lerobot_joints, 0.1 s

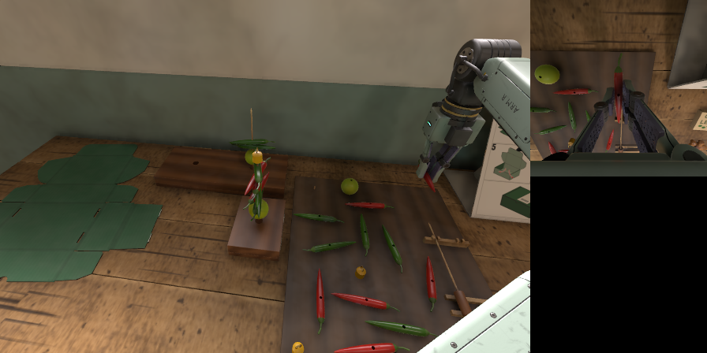R joints 64 109 -88 67 -73 99 4, 764 -295 972, 0 0 -100, 1 -100 0, 12. Torso joints 619. Base. Camera 240 12 1358, 75 11 -65, 15 -99 0
{"j1.pos": 63.9, "j2.pos": 108.7, "j3.pos": -88.3, "j4.pos": 67.0, "j5.pos": -73.3, "j6.pos": 98.6, "j7.pos": 4.1, "grip.pos": 10, "t1.pos": 618.8, "forward.pos": 0.0, "left.pos": 0.0, "turn_left.pos": 0.0}

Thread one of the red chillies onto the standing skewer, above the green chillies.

{"j1.pos": 61.7, "j2.pos": 110.2, "j3.pos": -86.1, "j4.pos": 69.9, "j5.pos": -72.0, "j6.pos": 100.1, "j7.pos": -0.5, "grip.pos": 8, "t1.pos": 618.8, "forward.pos": 0.0, "left.pos": 0.0, "turn_left.pos": 0.0}
